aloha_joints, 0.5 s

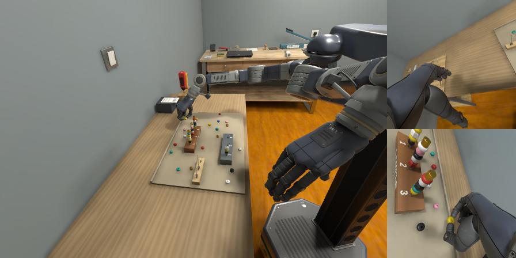R joints 60 75 -80 47 94 -54 -55, 617 -488 857, 9 -15 -98, 87 49 0, 4, tips 18 32 106, 18 60 108, 7 43 70, -10 40 62, -22 40 56. L joints -49 97 60 116 -75 -99 -63, 442 229 1088, 0 0 -100, -100 0 0, 96, tips 15 12 123, 21 -106 124, 4 -106 125, -13 -107 122, -28 -104 102. Torso joints 539. Base. Camera 669 457 1402, -9 -83 -55, -98 15 -8
[-0.849, 1.685, 1.048, 2.028, -1.303, -1.729, -1.103, 1.00, 0.015, 0.012, 0.123, 0.021, -0.106, 0.124, 0.004, -0.106, 0.125, -0.013, -0.107, 0.122, -0.028, -0.104, 0.102, 1.045, 1.303, -1.393, 0.818, 1.646, -0.948, -0.952, 0.05, 0.018, 0.032, 0.106, 0.018, 0.060, 0.108, 0.007, 0.043, 0.070, -0.010, 0.040, 0.062, -0.022, 0.040, 0.056, 0.539, 0.000, 0.000, 0.000]

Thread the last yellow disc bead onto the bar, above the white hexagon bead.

[-0.849, 1.685, 1.048, 2.026, -1.303, -1.729, -1.102, 1.00, 0.015, 0.012, 0.123, 0.021, -0.106, 0.124, 0.004, -0.106, 0.125, -0.013, -0.107, 0.122, -0.028, -0.104, 0.102, 1.181, 1.425, -1.454, 1.288, 1.539, -0.984, -0.518, 0.02, 0.018, 0.033, 0.105, 0.018, 0.058, 0.107, 0.007, 0.043, 0.070, -0.010, 0.040, 0.062, -0.021, 0.040, 0.056, 0.539, 0.000, 0.000, 0.000]
